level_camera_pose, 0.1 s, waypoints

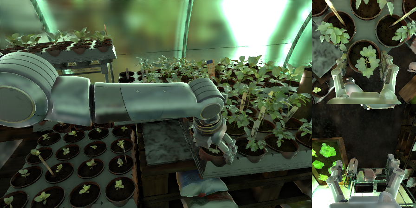R 114 270 -225, 0 100 0, -14 0 99, 104. L 156 371 429, 29 89 35, 78 -1 -62, 81. Camera 1268, -2 45 89, 100 4 0
R528567194500600500486500599104 L539593357529589535578499438081

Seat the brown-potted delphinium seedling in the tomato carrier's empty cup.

L539593357529589535578499438096
